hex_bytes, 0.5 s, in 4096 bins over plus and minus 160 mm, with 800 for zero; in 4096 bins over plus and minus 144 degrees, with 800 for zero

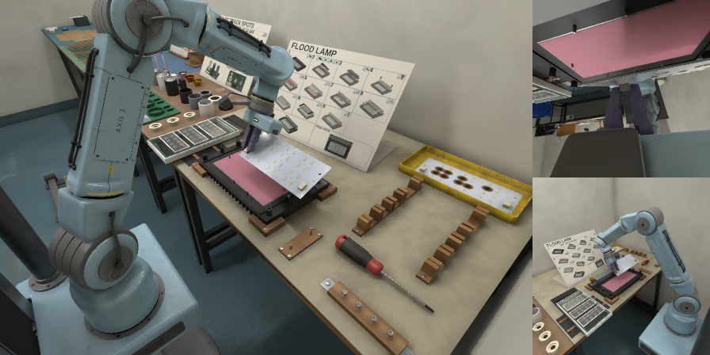R -60 389 649, -37 87 -32, 62 -2 -78, 12. Base. Camera 499, -2 61 79, 100 3 0

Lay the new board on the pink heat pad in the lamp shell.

7C846BA4D8027087FBFF8800800800
